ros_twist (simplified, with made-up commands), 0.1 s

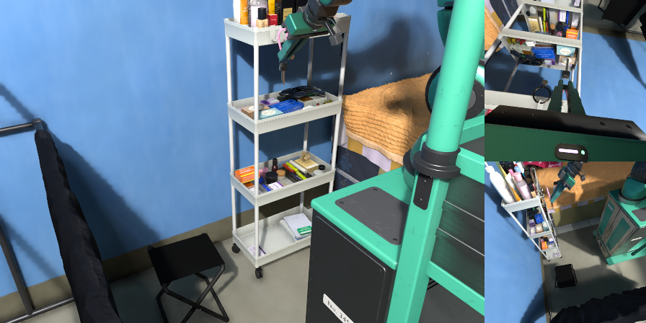R 834 -76 902, 72 -1 -70, 1 100 0, 12. Camera -136 613 1201, 77 -43 -48, -50 -87 -2

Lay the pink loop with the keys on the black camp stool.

twist: {linear: {x: -0.023, y: 0.008, z: -0.005}, angular: {x: 0.05, y: 0.09, z: -0.17}}
gripper: {position: 0.000}
